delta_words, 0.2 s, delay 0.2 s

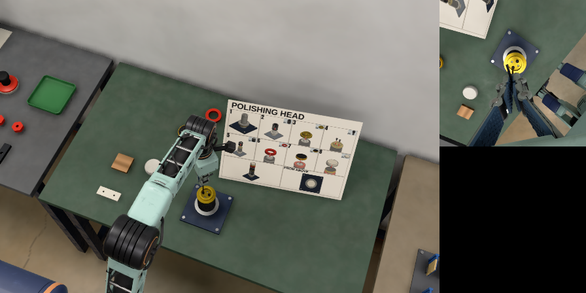R -50 1381 644, -1 100 0, 45 0 -89, 3. Base. Camera 1614, 0 88 48, 100 0 0

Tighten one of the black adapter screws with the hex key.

R left 1 down 10 near 1 tipaway 0 close 3
